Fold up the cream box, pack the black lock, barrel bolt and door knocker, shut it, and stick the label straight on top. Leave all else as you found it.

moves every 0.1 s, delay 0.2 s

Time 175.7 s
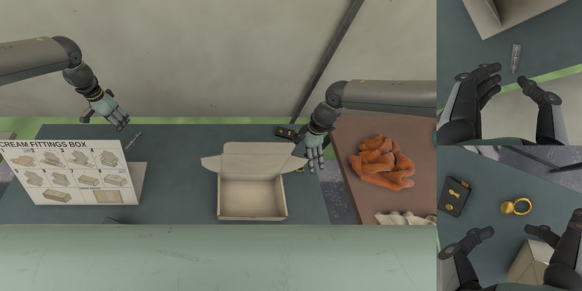C560 R589680342501600497537497407048t500466629i523602629m500532630r477603629e620559297 L401662363505600497411505545028t500524645i523478647m500478647r477478646e386551298 E500560

Rm500501500r500501499 L497525501
R500499499 L499509499501500501500
hold
hold
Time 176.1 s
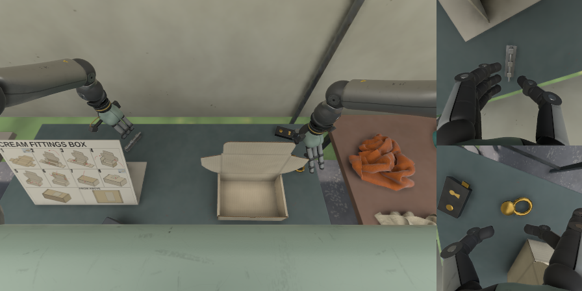C561 R589680342501600497537497407047t500466630i523602629m500532630r477603629e620559296 L398677364504600498412504548028t500524645i523478647m500478647r477478646e394562303 E500560

hold
hold
R500500499
R501500499
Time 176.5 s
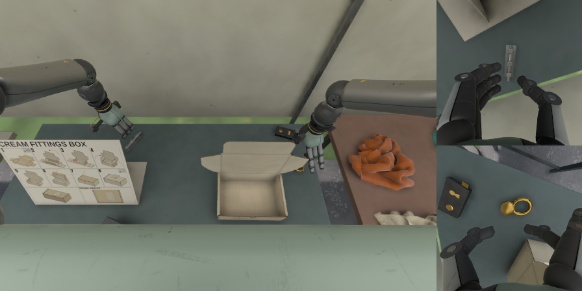C560 R589680342501600497537497407047t500467629i523602629m500531630r477603629e620559297 L398677365503600498412503547028t500524645i523478647m500478647r477478646e394562303 E500560

hold
hold
L500499498
hold
R500505499
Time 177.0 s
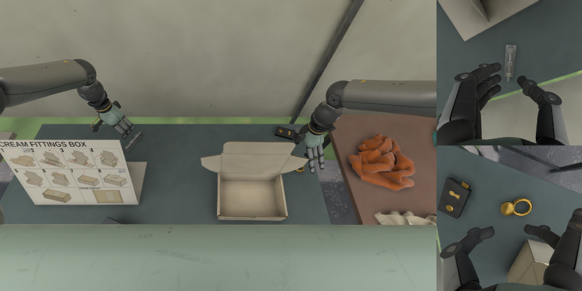C560 R590680342501600497537497407047t500467629i523602629m500531630r477603629e620559297 L398677365503600498412503547028t500524645i523478647m500478647r477478646e394562303 E500560

R500521499e489511508
R500534499500499500500
R500537499
R500534500
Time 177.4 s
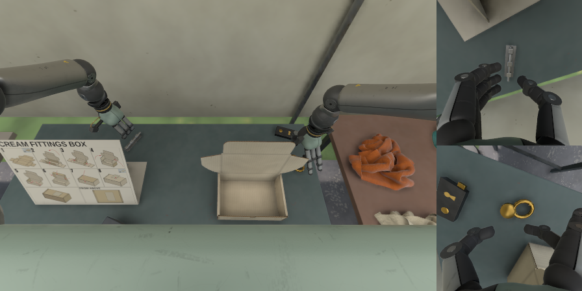C560 R590686342501600497537497407047t500467629i523602629m500531630r477603629e618561298 L398677365503600498412503547028t500524645i523478647m500478647r477478646e394562303 E500560

R500528499
R500522498
R500514499
R500508499
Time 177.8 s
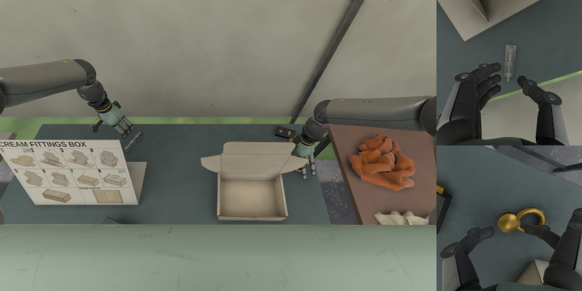C561 R590700342501600497538496408047t500467629i523602629m500531630r477603629e612570300 L398677365503600498412503547028t500524645i523478647m500478647r477478646e393562303 E500560

R500503499
hold
hold
hold
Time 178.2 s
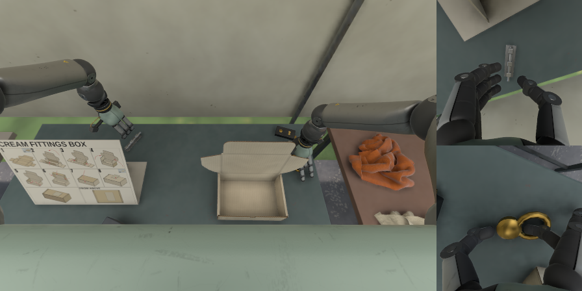C560 R589704342501600497538497408047t500467629i523602629m500531630r477603629e610574301 L398677365503600498412503547028t500524645i523478647m500478647r477478646e394562303 E500560

hold
hold
R501498499
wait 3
R500500499
R500501499
R500502498
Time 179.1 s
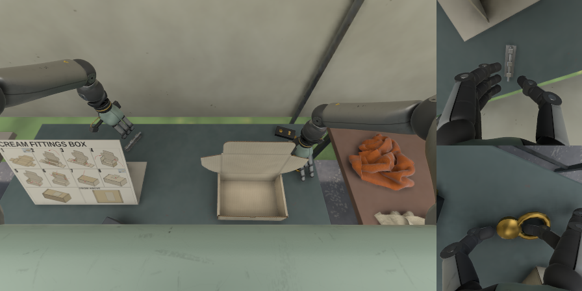C560 R590704342501600497538497408047t500467629i523602629m500531630r477603629e610574301 L398677365503600498412503547028t500524645i523478647m500478647r477478646e394562303 E500560

R500502498
R500502498
Rm500499500
Rt500503500m500496500
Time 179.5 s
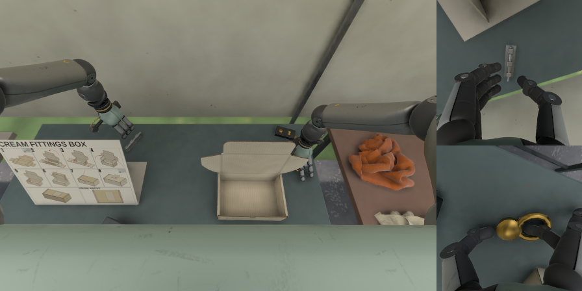C560 R590704342501600497538497408047t500467628i523602629m500531630r477603629e610574301 L399677365503600498412503547028t500524645i523478647m500478647r477478646e394562303 E500560

Rt500507501
Rm500495500
R500502498t500506501m500495501
Rt500501500m500498499r500499501
Rt500503499i500498502m500492497r500496504
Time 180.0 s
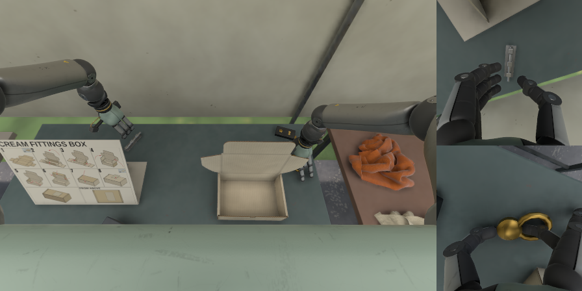C560 R590704343501600498538497408039t500472629i523602629m500528631r477603629e610574301 L399677365503600498412503547028t500524645i523478647m500478647r477478646e394562303 E500560

R501502498t500507497i500495504m500486494r500494505
Rt500509497i500493506m500484494r500494505
Rt500509497i500494505r500494505
Rt500510497i500494505m500485494r500494505
Ri500493505r500494505
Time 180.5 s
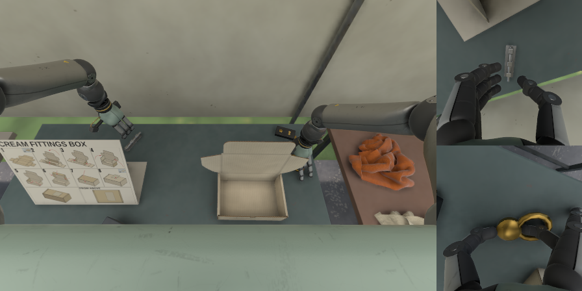C560 R590704343501600497538497408037t500472628i523599633m500526630r477598633e610574301 L399677365503600498412504547028t500524645i523478647m500478647r477478646e394562303 E500560

Ri500492506r500492506
hold
R500502499
hold
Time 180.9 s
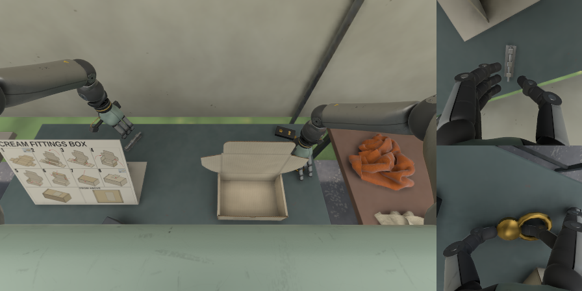C560 R590704342501600497538496408037t500472628i523596635m500526630r477596635e610574301 L399677365503600498412503547028t500524645i523478647m500478647r477478646e394562303 E500560

hold
R499495499
R499487499
R499478501
R500470500
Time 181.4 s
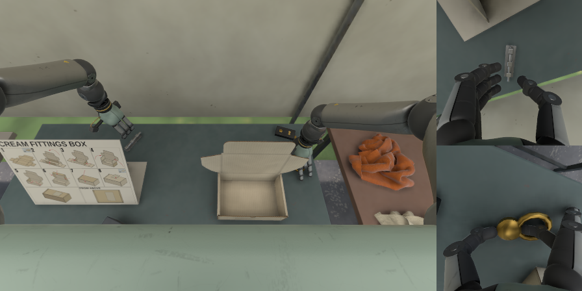C560 R589703342502600496538496408036t500472628i523592638m500526630r477592638e611573301 L399677365503600498412503547028t500524645i523478647m500478647r477478646e394562303 E500560

R500462499
R500462498i500498501r500499501
R500476499
hold
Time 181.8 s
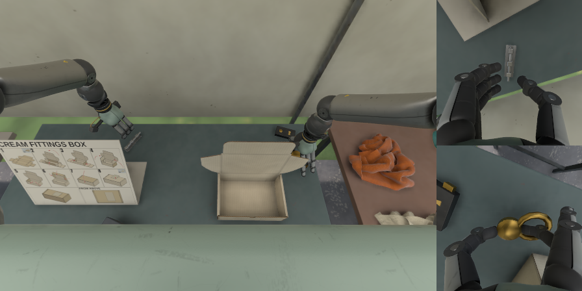C561 R589692342501600497538497408036t500472628i523590639m500527630r477590639e615566299 L398677365503600498412503547028t500524645i523478647m500478647r477478646e393562303 E500560

R500499499500499500500i500497502
Ri500496502
R500499498500500500500
hold
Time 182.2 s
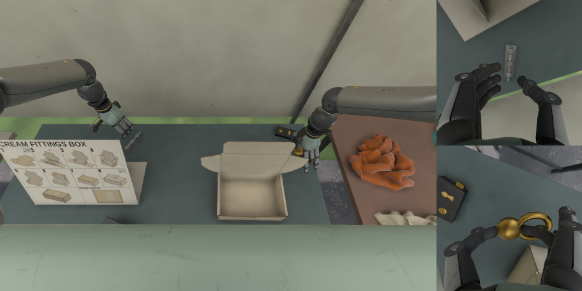C560 R589686342501600498538497408036t500472628i523588641m500527630r477588641e618562298 L398677365503600498412503547028t500524645i523478647m500478647r477478646e394562303 E500560

R500498499i500497501
R502493492500504500500i500496502
R507485480499512500500
R514477465499520500500i500496502
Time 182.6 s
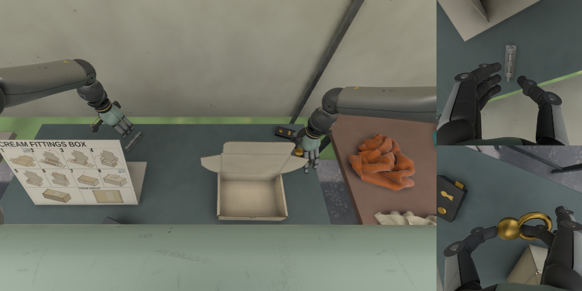C560 R589686342501600498538497408036t500472628i523583643m500527630r477588641e618562298 L398677365503600498412503547028t500524645i523478647m500478647r477478646e393562303 E500560

R518471452499526500500
R521473445499529500500
R521481443498529500500
R521489443498529501500
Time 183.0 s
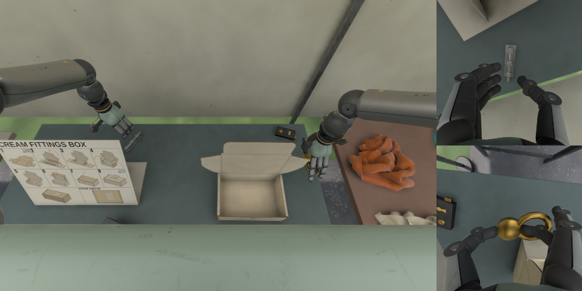C561 R595677328501600496512496401036t500472628i523579645m500527630r477588641e630558285 L398677364503600498412504547028t500524645i523478647m500478647r477478646e393562302 E500560

R520495443498528501500
R514497446498526500500
R505498451499523500500
R491499461499520501500
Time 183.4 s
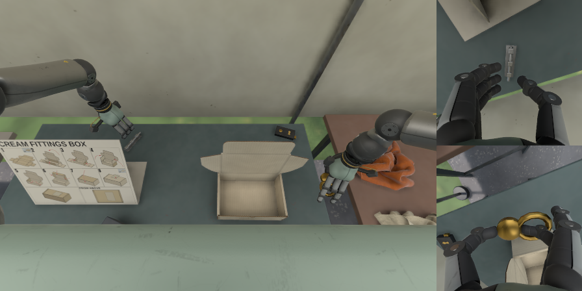C560 R603672304498600495468495405036t500472628i523578645m500527630r477588641e643556262 L398677365503600498412503547028t500524645i523478647m500478647r477478646e393562303 E500560

R477500471498518501500
R463499482499519501500
R450499490499523501500e491505533
R442499496498527501500
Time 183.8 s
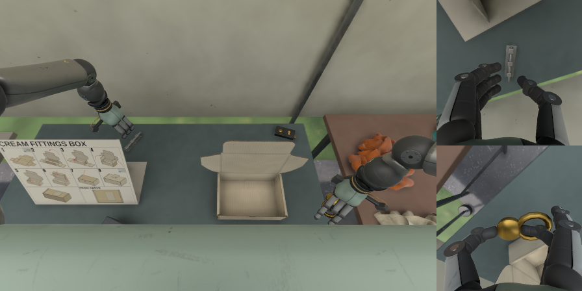C560 R598672286496600495437493423036t500472628i523578645m500527630r477588641e646557251 L398677365503600498412503547028t500524645i523478647m500478647r477478646e394562304 E500560

R440499500499528501500
R437500499499529502500
R437500499499530502500
R435501499499531502500e458521557
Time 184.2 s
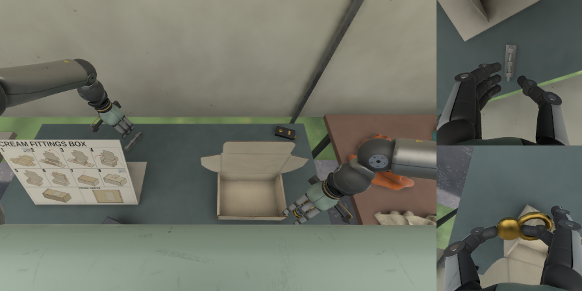C560 R577672284493600496415492449036t500472628i523578645m500527630r477588641e641560267 L398677365503600498412503547028t500524645i523478647m500478647r477478646e394562303 E500560

R432503500500532502500e448524557
R438504500500529502500e447525546
R449504500500524502500e453520534
R468511499500516501500
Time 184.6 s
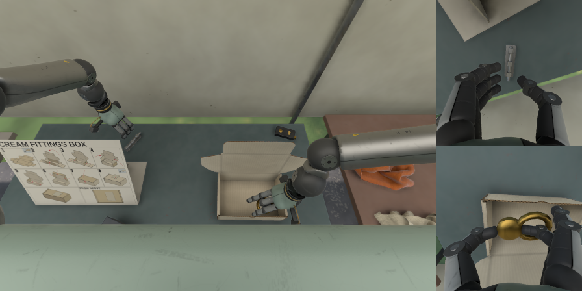C560 R549674285490600499401490492036t500472628i523578645m500527630r477588641e623570291 L398677365503600498412503547028t500524645i523478647m500478647r477478646e394562303 E500560

R487525498
R499536498500502501500
R503539499
R503537500
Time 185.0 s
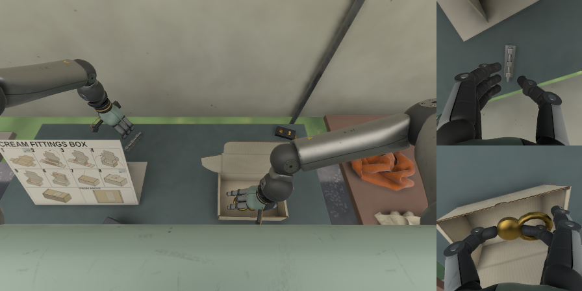C560 R534680285490599502402490516036t500472628i523578645m500527630r477588641e608579300 L399677365503600498412504547028t500524645i523478647m500478647r477478646e394562303 E500560

R501535500e496516494
R500527499e495512496
R500517499e497508497
R501509499t500505498m500492498
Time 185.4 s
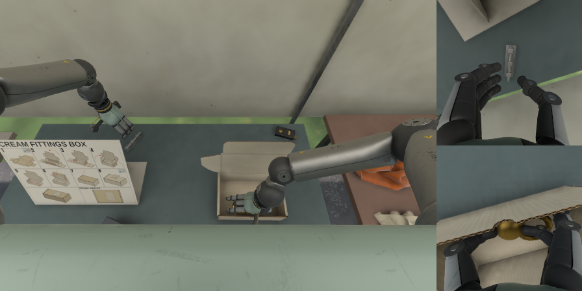C560 R533699285489599501402489517036t500472629i523578645m500527630r477588641e606590296 L398677365503600498412503547028t500524645i523478647m500478647r477478646e394562303 E500560

R501503499t500500499m500499500r500501500
R501500499t500499500m500500499
Rt500499500m500500499
Rt500498501m500502500
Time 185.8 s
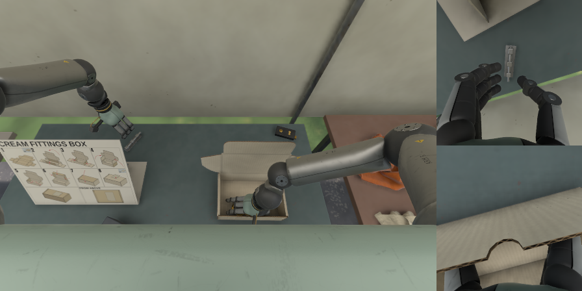C560 R534702285489599502402489517038t500472628i523578645m500527631r477588641e606591295 L399677365503600498412504547028t500524645i523478647m500478647r477478646e394562303 E500560

Rt500498500m500502500
Rt500495501i500501499m500505502r500501500
Rt500494502i500506497m500505502r500507495
Ri500518489r500510492
Ri500515491r500509493
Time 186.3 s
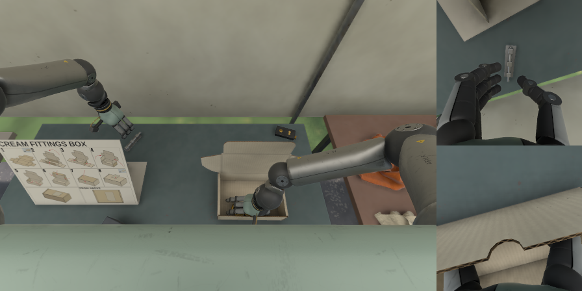C560 R534702285489599502402489517041t500470629i523578645m500529631r477589640e606591295 L399677365503600498412504547028t500524645i523478647m500478647r477478646e394562303 E500560

R501489499i500513491r500508493
R501472499t500497501i500510492r500506495
R501460499t500499501i500508494
R500456499e503477510
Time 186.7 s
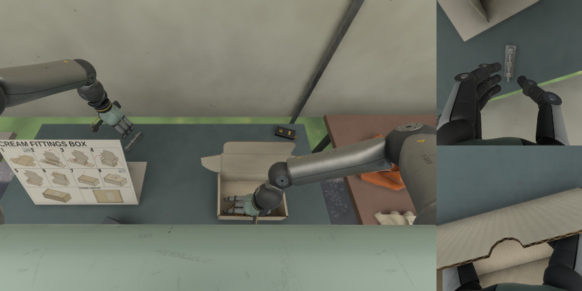C560 R534701285489599502402489517049t500466630i523594636m500533632r477598633e607590296 L399677365503600498412504547028t500524645i523478647m500478647r477478646e394562303 E500560

R501456499e501475512
R500456499e500475512
R500466499
R501484499
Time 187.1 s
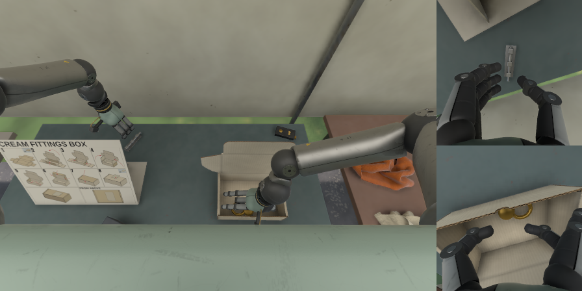C560 R534682285488599502402488517050t500465631i523603629m500533632r477602629e609581299 L399677365503600498412503547028t500524645i523478647m500478647r477478646e394562303 E500560

hold
hold
hold
hold
hold
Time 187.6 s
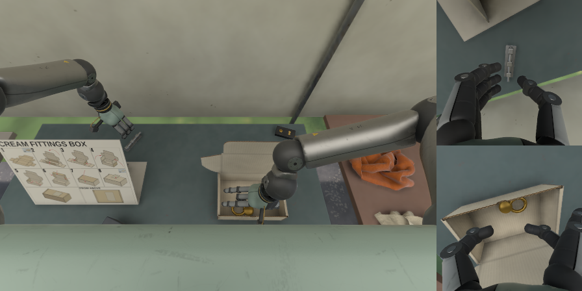C560 R534674285489599502402489517050t500465631i523602630m500533632r477602629e609576301 L399677365503600498412503547028t500524645i523478647m500478647r477478646e394562303 E500560

R500500499
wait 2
Rm500501501
Rt500495505i500496503m500506505r500496503
Rt500483512i500487509m500518512r500488509
Rt500473514i500482512m500526513r500478514
Rt500469510i500478513m500529510r500477514
Rt500478504i500483509m500519504r500483509
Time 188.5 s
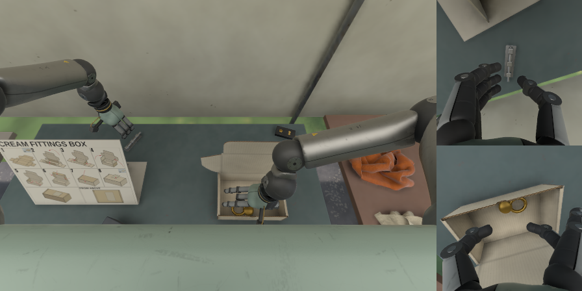C560 R534674285489599502402489517063t500459637i523597634m500540638r477598633e609576301 L399677365503600498412504547028t500524645i523478647m500478647r477478646e394562303 E500560

Rt500488500
Rt500493498m500506499
Rm500505499
R503499499t500499499i500497500m500500499r500497500 L501501499
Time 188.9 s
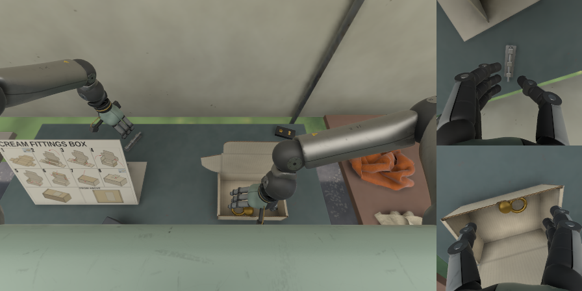C560 R534674285489599502402489517123t500429646i523576646m500569648r477576646e609576301 L399677365503600498412504547028t500524645i523478647m500478647r477478646e394562303 E500560

R516498500500496499500t500504499i500494500m500494499r500494500 L501515500
R533496500500492499500t500508500i500492500m500491500r500492500 L502530501
R553495501500488499500t500510500i500491500m500490500r500490500 L503536501
R566495500500484498500t500510500i500490500m500490500r500490500e557475449 L503533501
